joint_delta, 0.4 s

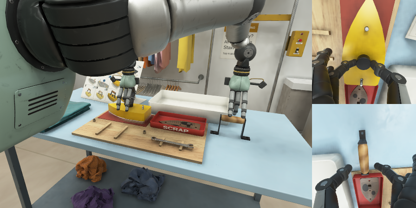R joints 110 40 -139 52 -71 33 -78, 626 -511 132, -1 0 -100, -100 2 1, 50, tips 0 -37 145, 23 101 129, 0 31 146, -23 100 132. L joints 101 -4 -118 59 -69 24 -25, 623 -20 94, 1 -2 -100, 100 -1 1, 26, tips 0 22 144, 23 -78 145, 0 -22 146, -23 -80 145. Torso joints 707. Base. Camera -168 -405 417, 89 28 -35, 31 -95 3

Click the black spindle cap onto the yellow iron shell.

R453507550478496466486501t500502500i500501500m500502500r500504496 L493498497496504497499485t500471486i500500500m500544474r500500500 B500500500
